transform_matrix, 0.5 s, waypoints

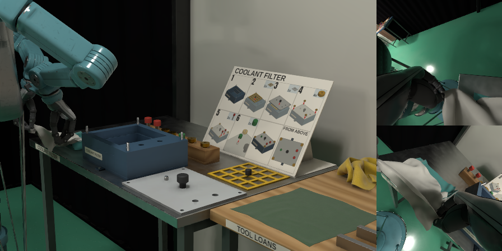R 242 -104 53, -30 0 -95, 95 2 -30, 0, tips 14 45 123, 22 55 126, 5 49 123. L 229 86 65, 23 -20 -95, 72 -62 31, 0, tips 15 -45 122, 21 -57 125, 4 -53 123. Base. Camera -447 -1663 511, 60 76 -24, 79 -62 0
right matrix: -0.021 0.954 -0.300 0.242 1.000 0.021 -0.004 -0.104 0.002 -0.300 -0.954 0.053; gripper: 0.000; thumb: 0.014 0.045 0.123; index: 0.022 0.055 0.126; middle: 0.005 0.049 0.123
left matrix: 0.651 0.723 0.230 0.229 0.759 -0.619 -0.204 0.086 -0.005 0.307 -0.952 0.065; gripper: 0.000; thumb: 0.015 -0.045 0.122; index: 0.021 -0.057 0.125; middle: 0.004 -0.053 0.123
base: 0.000 0.000 0.000

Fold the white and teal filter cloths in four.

right matrix: 0.005 0.950 -0.312 0.231 1.000 -0.005 0.002 -0.102 0.000 -0.312 -0.950 0.028; thumb: 0.017 0.057 0.118; index: 0.020 0.040 0.120; middle: 0.004 0.048 0.123
left matrix: 0.652 0.723 0.230 0.220 0.758 -0.619 -0.204 0.090 -0.005 0.308 -0.951 0.032; thumb: 0.017 -0.056 0.117; index: 0.020 -0.046 0.121
